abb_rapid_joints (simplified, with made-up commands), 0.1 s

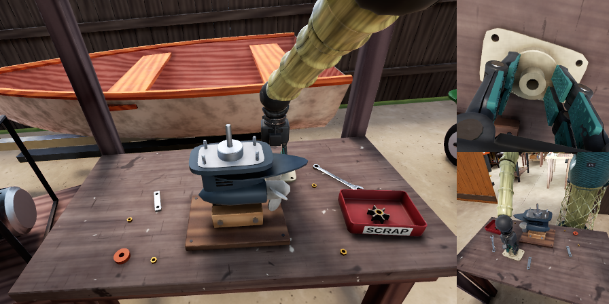R joints 98 26 36 66 -56 -50 18, 911 -309 48, 0 0 -100, 10 -100 0, 43. Torso joints 702. Base. Camera 236 -330 553, 80 20 -56, 20 -98 -7
MoveAbsJ [98.3,26.0,36.3,65.5,-56.1,-50.4,17.6], v10, fine, tool0;
g_MoveTo 42.5;
Set_torso [702.2];
Set_base [0.0,0.0,0.0];

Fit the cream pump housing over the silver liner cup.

MoveAbsJ [98.2,26.0,36.4,65.4,-56.0,-50.4,17.5], v10, fine, tool0;
g_MoveTo 2.5;
